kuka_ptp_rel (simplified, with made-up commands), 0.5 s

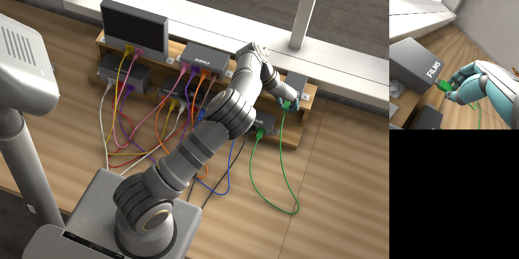R joints 33 56 40 76 -80 74 126, 571 -189 922, 11 -7 -99, -8 -100 6, 9, tips 11 31 104, 20 53 105, 5 51 104. Torso joints 581. Base. Camera -395 -268 2160, 53 19 -83, 39 -92 4

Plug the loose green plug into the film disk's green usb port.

PTP_REL {A1 1.20, A2 0.24, A3 1.50, A4 0.80, A5 -1.18, A6 0.55, A7 0.45}
GRIP(0.0)
